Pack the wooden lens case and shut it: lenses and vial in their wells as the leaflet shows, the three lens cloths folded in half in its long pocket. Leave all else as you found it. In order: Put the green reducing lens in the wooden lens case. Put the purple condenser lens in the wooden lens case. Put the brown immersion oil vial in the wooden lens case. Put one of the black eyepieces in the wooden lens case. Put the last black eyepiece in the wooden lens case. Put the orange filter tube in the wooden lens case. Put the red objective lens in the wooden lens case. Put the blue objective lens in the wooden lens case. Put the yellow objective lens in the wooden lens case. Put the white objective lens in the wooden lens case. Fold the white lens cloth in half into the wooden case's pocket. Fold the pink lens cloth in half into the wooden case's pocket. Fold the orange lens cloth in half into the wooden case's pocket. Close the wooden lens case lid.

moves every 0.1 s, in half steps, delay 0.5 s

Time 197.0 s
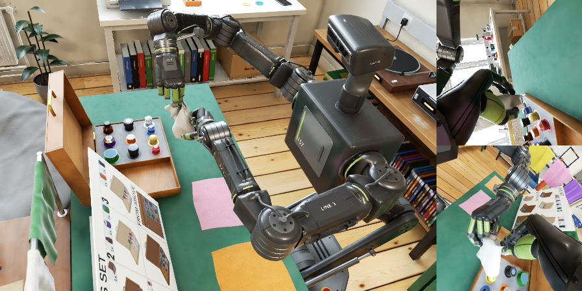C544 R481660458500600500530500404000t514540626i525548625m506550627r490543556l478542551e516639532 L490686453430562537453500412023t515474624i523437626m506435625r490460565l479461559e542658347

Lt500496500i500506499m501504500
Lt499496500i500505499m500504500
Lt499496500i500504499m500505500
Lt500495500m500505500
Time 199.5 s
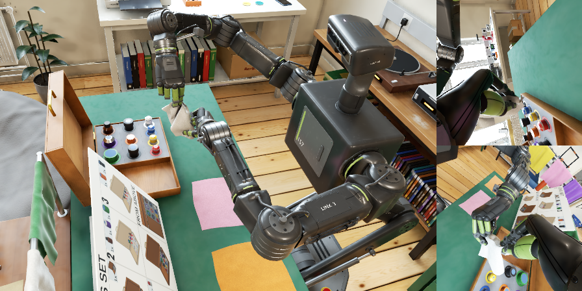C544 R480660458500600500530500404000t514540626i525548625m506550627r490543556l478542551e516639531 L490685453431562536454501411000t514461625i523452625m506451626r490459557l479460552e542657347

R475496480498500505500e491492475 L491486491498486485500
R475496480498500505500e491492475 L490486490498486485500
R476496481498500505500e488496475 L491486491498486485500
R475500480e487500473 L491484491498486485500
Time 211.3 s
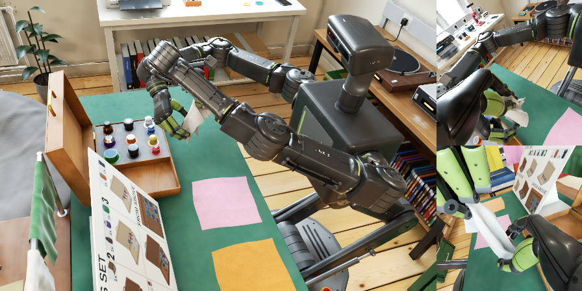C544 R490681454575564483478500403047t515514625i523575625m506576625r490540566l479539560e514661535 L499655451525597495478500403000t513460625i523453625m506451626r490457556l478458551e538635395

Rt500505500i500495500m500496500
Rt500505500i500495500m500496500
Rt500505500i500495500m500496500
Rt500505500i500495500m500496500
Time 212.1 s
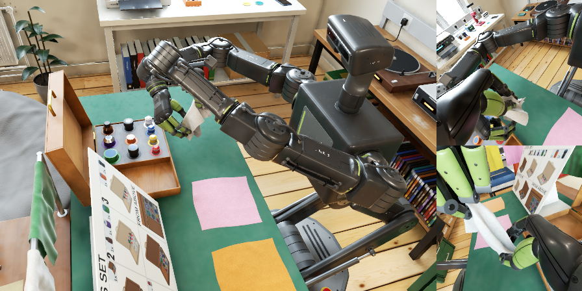C544 R490681454575564483478500403024t515525625i523563625m506565625r490540566l479539560e514661535 L499655451525597495478500403000t513460625i523453625m506451626r490457556l478458551e538635395

Rt500506500i500494500m500495500
Rt500506499i500494499m500495500
Rt500506500i500494499m500495500
Rt500506500m500495500
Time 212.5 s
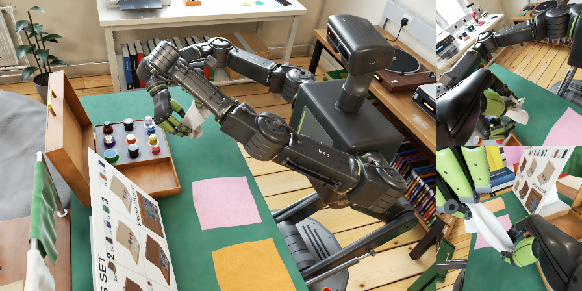C544 R490681454575564483478500403011t515532625i523557626m506559625r490540566l479539560e514661535 L499655451525597495478500403000t513460625i523453625m506451626r490457556l478458551e538635395

Rt500507500m500494500
Rt500506499m500498499
Rt502518494i497492497m499492496r500500499l500501499
Rt503531487i495487494m498486492r500500497l501500497
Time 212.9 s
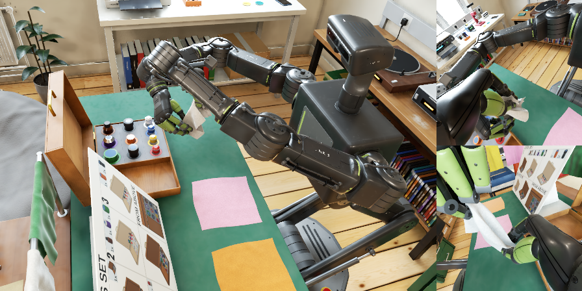C544 R490681454575564483478500403000t515538625i524551626m506553625r490540566l479539560e514661535 L499655451525597495478500403000t513460625i523453625m506451626r490457556l478458551e538635395

Rt505538481i494483492m498482489l501500497
Rr500500497l501500497
Rr500500497l501500497
Rr500500497
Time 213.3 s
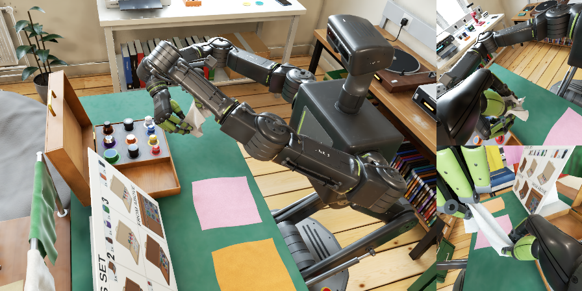C544 R490681454575564483478500403000t514538626i524549625m507551627r490540566l479539560e514661535 L499655451525597495478500403000t513460625i523453625m506451626r490457556l478458551e538635395

Rm499484490r500500497l500500498
Rr500501497l500500498
Rl500501498
Rr500501498
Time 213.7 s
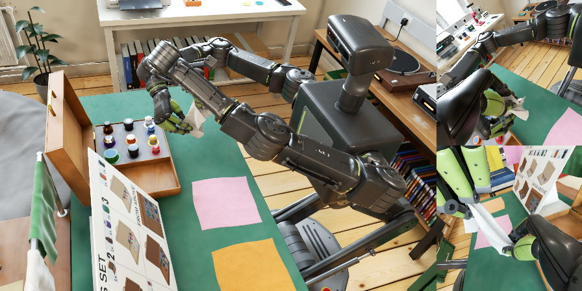C544 R490681454575564483478500403000t514540626i523549625m506550626r490540562l479539556e514661535 L499655451525597495478500403000t513460625i523453625m506451626r490457556l478458551e538635395

Rl500501499
Rr499501499l500501499
Rr499501499
Rl500501499
Rr500501499
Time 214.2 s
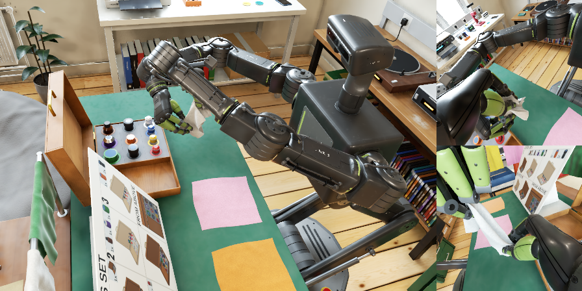C544 R490681454575564483478500403000t514540626i523549625m506550626r490541557l479541552e514661535 L499655451525597495478500403000t513460625i523453625m506451626r490457556l478458551e538635395

hold
Rr500502499
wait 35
R495496496500498504500 L503498496500498500500
R489496492500496509500 L497498495499496503500
R479494487501494513500 L492498490500494504500
R472494483501492518500 L490498490501492506500
R469492481501492522500 L487500489501490506500
R467492482499492523500 L485500490499490507500
R467492482499490523500e483484466 L485502490499490507500
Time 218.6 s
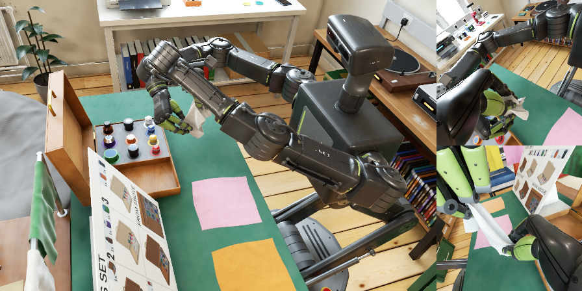C544 R489681453574566483479499402000t514540626i523549625m506550626r490543556l478541551e513660533 L498655451525597495479500402000t513460625i523453625m506451626r490457556l478458551e538635395

R467494482499490523500e481480462 L485502490499490507500
R466494480499490523500 L484504488501488506500
R467494482499490523500 L485504490501488506500
R469494481499490523500 L485506490499490507500
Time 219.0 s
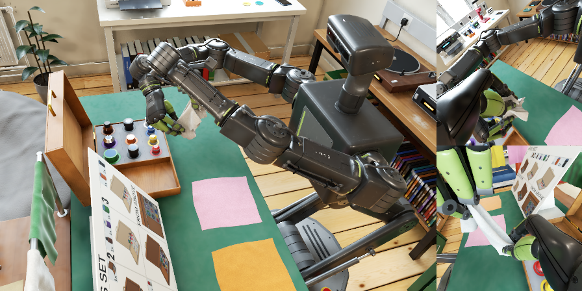C544 R482680450565575487484497401000t514540626i524549625m506550626r490543556l478541551e509659526 L495655449521598496485500401000t513460625i523453625m506451626r490457556l478458551e537634391

R469496481499492523500 L484508491499490507500
R469496481499492523500 L484510491499490507500e499498487
R467496482499490523500 L483512489499490507500e501498486
R469498481499490523500 L484512488499488507500
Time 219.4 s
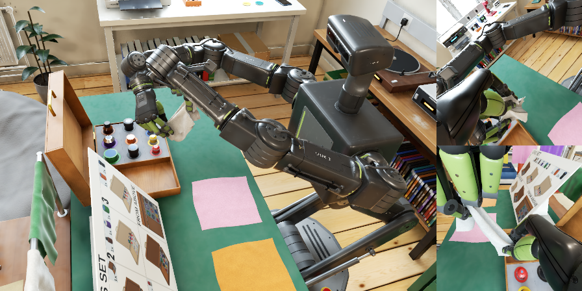C544 R474680446552585491493494400000t514540625i524549625m506550626r490543556l478541551e505655519 L491657447517599498493499400000t513460625i523453625m506451626r490457556l478458551e537635387

R470500482499490523500 L484516491501488506500
R470500482499492523500 L484516491501490506500
R470502482499492523500 L484518491499490507500
R470502482500490525500 L481520490499490507500
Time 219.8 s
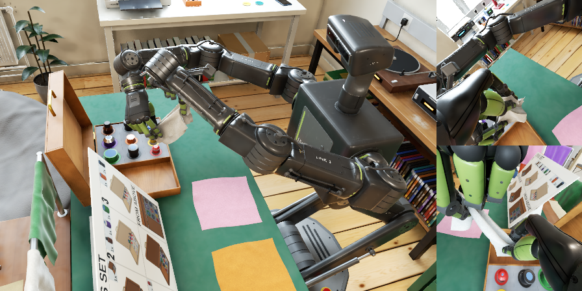C544 R466679443538592493500493400000t514540625i524549625m506550626r490543556l478541551e503653511 L486659445512599498500498400000t513460625i523453625m506451626r490457556l478458551e537634384

R471502480502490524500 L480520488499490507500
R471504480501490522500 L481522490501488506500
R471506481499490523500 L483524489501488506500t506465482
R472506483499492523500 L481526490499490507500
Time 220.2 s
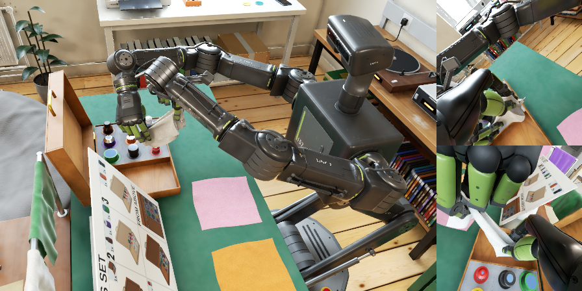C544 R458680439522597495509493401000t514540625i524549625m506550626r490543556l478541551e502652505 L482663443508600499509498400000t513460625i523453625m506451626r490457556l478458551e537636380

R472506483499492523500 L481526490499490507500
R472506483499490523500 L481528490499490507500
R474508482499490523500 L480528488499490507500
R478506485500492521500 L482522492501490506500
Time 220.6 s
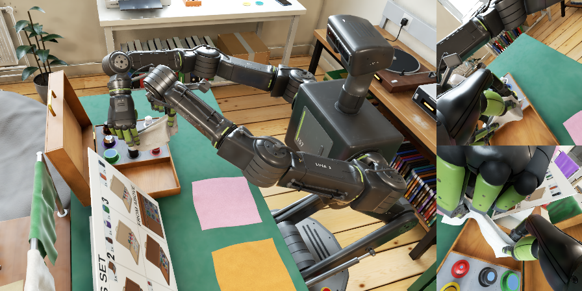C544 R450681435506600496517495402000t514540625i524549625m506550626r490543556l478541551e501651498 L477668441503600499517499401000t513460625i523453625m506451626r490457556l478458551e536639377

R483504489500494516500e498496485 L485518494501492506500
R488502491500496512500 L491514496500494504500
R494500494499496507500 L495508496
R498500496500498504500
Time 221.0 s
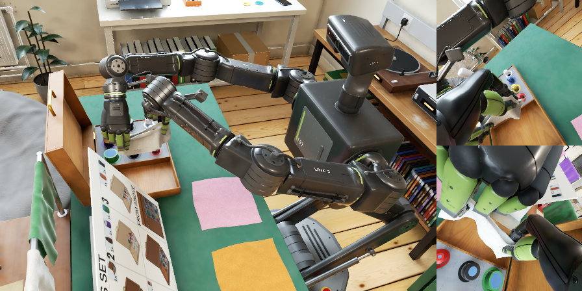C544 R443683432490599495525498403000t514540625i524549625m506550626r490543556l478541551e500652494 L472674439499600499524499403000t513460625i523453625m506451626r490457556l478458551e536642374

hold
hold
hold
R503500501 L504502498501500502500
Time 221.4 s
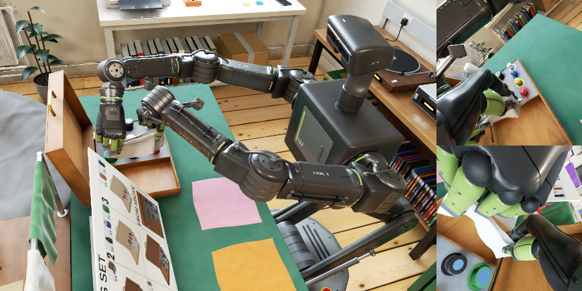C544 R439684429480598494529500404000t514540625i524549625m506550625r490543556l478541551e500651492 L468679438495600499529500404000t513460625i523453625m506451626r490457556l478458551e535643373

R502504499503500501500 L505506497504500503500
R504510498506500503500 L504512495506498503500e501504481
R504514495509500504500 L504516495509498504500
R504516498511500503500 L504518495509500504500
R504516498511500503500 L504520495509500504500
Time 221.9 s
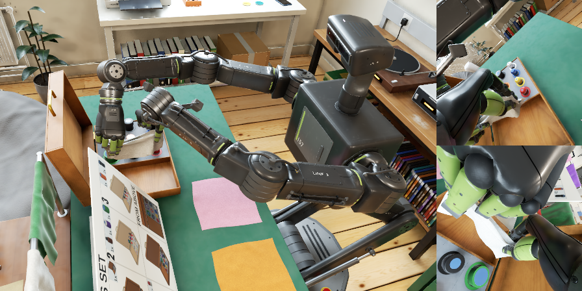C544 R438684429478597494530501404000t514540625i524549625m506550625r490543556l478541551e500651492 L468679438495600499529500404000t513460625i523453625m506451626r490457556l478458551e535644373

R504516498511500503500 L503520494510500506500
R504516495509500504500 L504520495512500505500
R504516495509498504500 L504520495512500505500
R504516498511498503500 L504522495510498506500
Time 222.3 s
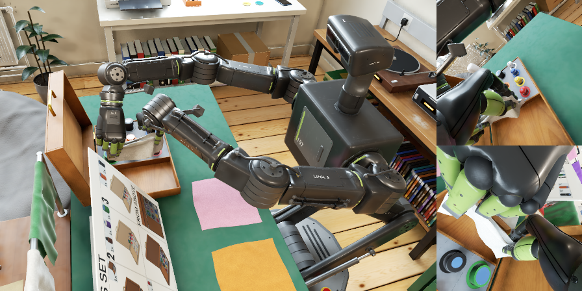C544 R438687429477597499529506405000t514540625i524549625m506550625r490543556l478541551e500652491 L468682438493600504530506405000t513460625i523453625m506451626r490457556l478458551e536646367

R504516498511500503500 L503522494510498506500
R504518498511500503500 L505520493509500504500
R504518498511500503500 L506520494509500504500
R504516498511500503500 L504520495510500506500
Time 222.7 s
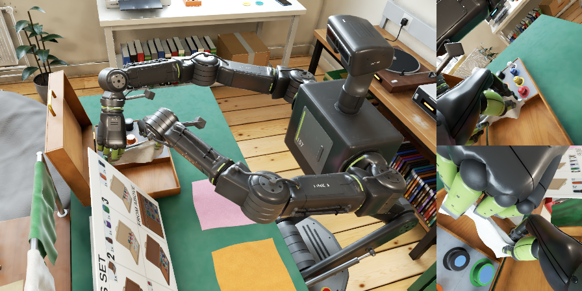C544 R438691429474596506529514405000t514540625i524549625m506550625r490543556l478541551e500652490 L468687437489599511529514405000t513460625i523453625m506451626r490457556l478458551e536651361

R505516497511500503500 L503520494512500505500
R504516495511500503500 L504520491512500505500
R504516495509500504500 L506522490509500504500
R504516495509500504500 L506520490509498504500
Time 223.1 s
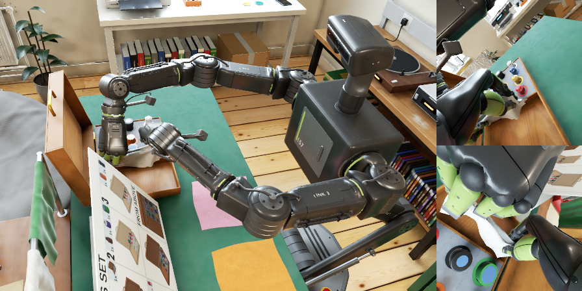C544 R438695429472595514529522407000t514540625i524549625m506550626r490543556l478541551e500653488 L468692437486597518529522407000t513460625i523453625m506451626r490457556l478458551e538656356

R504516495508500502500e501498486 L506516490507500505500e505518481
R505514493 L507516487504500503500
R506512490501500502500 L507516484
R508512489 L507518484
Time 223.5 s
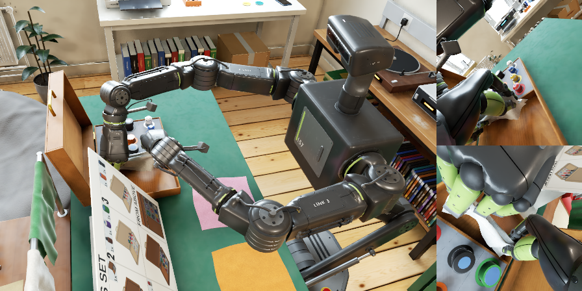C544 R438699429470593521528530409000t514540625i524549625m506550626r490543556l478541551e500653486 L469697435482595526528530409000t513460625i523453625m506451626r490457556l478458551e539663352

R507510487 L506514483
R506508485 L506512483
R507506484 L506510483
R509504484 L507510480
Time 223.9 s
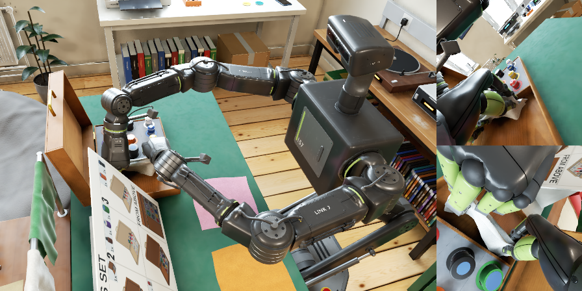C544 R439703427469592525528534410000t514540625i524549625m506550626r490543556l478541551e500653484 L469701433480593529528534410000t513460625i523453625m506451626r490457556l478458551e541666348

R509504484 L507508480
R508502482 L508508482
R507500484 L506504483
R507500487 L506504485
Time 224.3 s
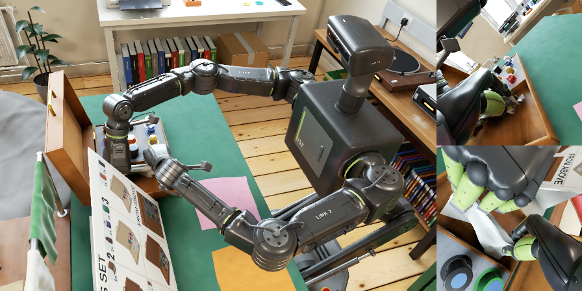C544 R440705425469591525527534410000t514540625i524549625m506550626r490543556l478541551e500655483 L470705430480593529528534410000t513460625i523453625m506451626r490457556l478458551e543669346

R505500493 L506502490
R504500495 L505502493
hold
hold
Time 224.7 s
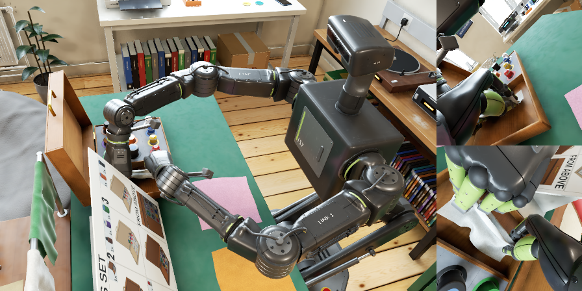C544 R441707421469592525527534410000t514540625i524549625m506550626r490543556l478541551e500655480 L472707425480593529528534410000t513460625i523453625m506451626r490457556l478458551e545670343

hold
hold
hold
R502496504 L501496502
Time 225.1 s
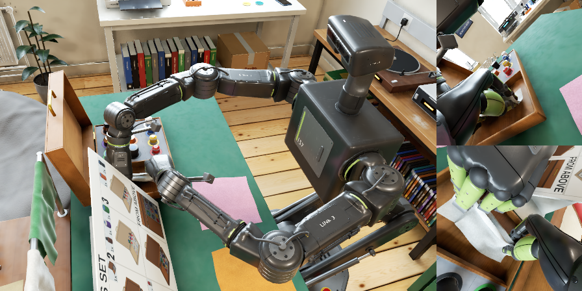C544 R442707419469591525527534410000t514540625i524549625m506550626r490543556l478541551e500656479 L472708423480593529528534410000t513460625i523453625m506451626r490457556l478458551e546671341

hold
hold
R503498501 L503498501
hold
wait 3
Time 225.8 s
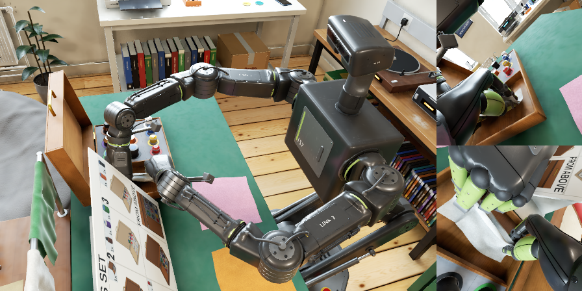C544 R441707420469591525527534410000t514540625i524549625m506550626r490543556l478541551e500655480 L472708424480593529528534410000t513460625i523453625m506451626r490457556l478458551e545671342

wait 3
Rt505535482
Rt504524489i498492497m499492494r500499502l500499501 Lt504476489i498508496m499508494r500501502l500501501
R503496501t502503497i500506500m500507499r500498505l501498506 L503496501t502497497i501491502m500492499r500501503l501502506
Rt501487499i501516501m501518500r500496507l501498505 Lt502513500i500482501m501482500r500502508
Rt501483500i500514499m501518501r500498507 L502496499t501516500i500480500m501483500r500501505l501502507
Rt500483501i499515499m501513501l500500502 Lt500516501i499484500m501487501
Rt500493500i499507499m500504500r500501503 Lt500506500i500494499m500495500r500500502
Rt500499500r500500502l500500502 Li500499500m500499500
Rm500499500l500500502 Lr500500502
Lr500500502
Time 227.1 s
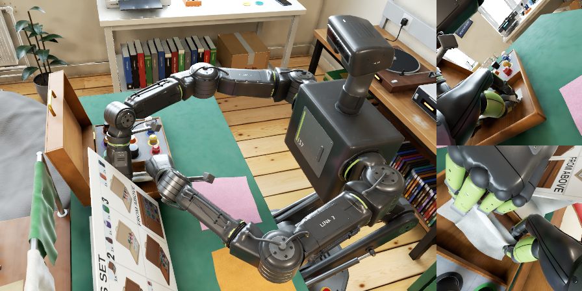C544 R441707420468591525527534410010t515536624i524559626m506561625r490540562l479539556e500655480 L472707424480593529528534410010t515465624i524441626m506439625r490459562l479460556e545671342

hold
R503496501 L503496501
R503494501 L503494501
R503492501
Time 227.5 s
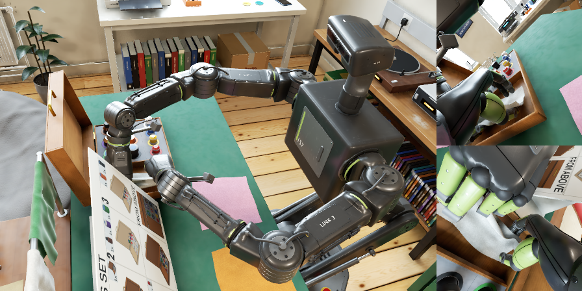C544 R441707420469591525527534410029t515525624i524569625m506569626r490540566l478539559e500655480 L472707423480593529528534410029t515475624i524431626m506432625r490459565l479461559e545671342

L503494501
R503494501 L503494501
hold
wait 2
R504494498 L502492499
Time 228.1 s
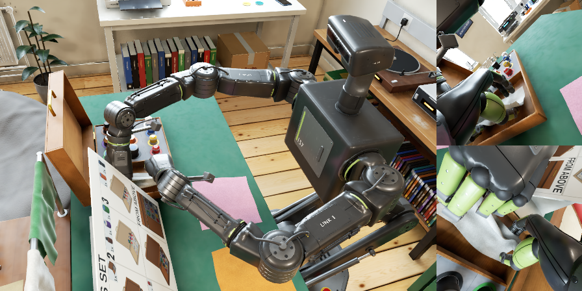C544 R442706420468591525527534410029t515525624i524569625m506568626r490540566l478539559e500655480 L472707424480593529528534410029t515475624i524431626m506432625r490459566l479461559e545671342

R503488496497500499500 L504486495497500499500
R504480495495500498500 L505478493495500498500
R504474495492500498500 L508474493492500498500e501470497
R505470497490500499500 L511470496492500498500e499462498
R504468500490500499500 L512468498492500498500e497466499
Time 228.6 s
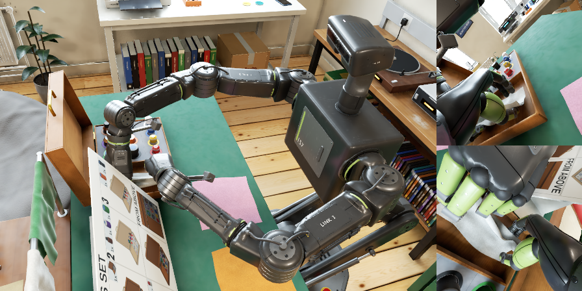C544 R442706420469591525527534410029t515525624i524569625m506568626r490540566l478539559e500655480 L472706424480593529528534410029t515475624i524431626m506432625r490459566l479461559e545670341

R505468502491500496500 L513470499489500497500
R505468504491500496500 L515468503489500497500
R507470508492500498500 L516468505491500496500
R507470508490500499500 L515468506492500498500
